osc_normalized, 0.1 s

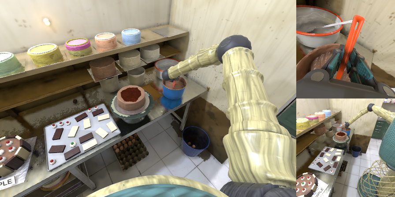R 965 -585 992, 50 -69 -53, -80 -59 2, 18. Base. Camera 129 -28 1642, 69 -23 -69, -32 -95 0

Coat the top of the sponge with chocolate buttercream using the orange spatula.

[0.054, -0.067, -0.011, 0.000, 0.000, 0.000, 1.00, 0.000, 0.000, 0.000]
